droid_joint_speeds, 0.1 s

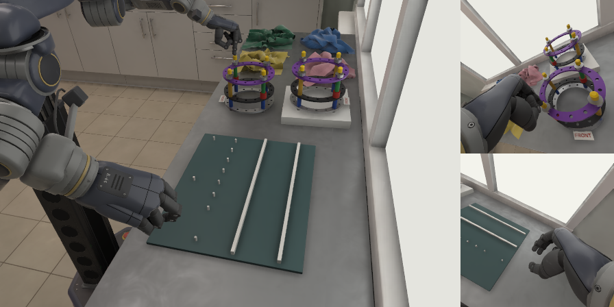R joints 95 63 -48 97 85 -96 3, 378 -452 232, 3 34 -94, 100 -9 0, 24, tips 15 27 125, 24 66 125, 7 67 125, -10 40 66, -22 39 60. L joints 96 82 -90 122 52 -55 50, 447 357 170, 22 -4 -98, -95 -23 -20, 0, tips 21 -44 80, 17 -48 125, 6 -44 74, -10 -40 66, -22 -39 60. Torso joints 652. Base. Camera 548 -823 641, -9 78 -62, 100 8 -4

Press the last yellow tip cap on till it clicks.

[-0.01, 0.00, 0.00, 0.00, 0.00, 0.00, 0.01, 0.75, 0.000, 0.000, 0.000, 0.000, 0.000, 0.000, 0.000, 0.000, 0.000, 0.000, 0.000, 0.000, 0.000, 0.000, 0.000, -0.02, -0.07, -0.08, -0.06, -0.09, 0.04, -0.01, 1.00, 0.000, 0.000, 0.000, 0.000, 0.000, 0.000, 0.000, 0.000, 0.000, 0.000, 0.000, 0.000, 0.000, 0.000, 0.000, 0.000, 0.000, 0.000, 0.00]
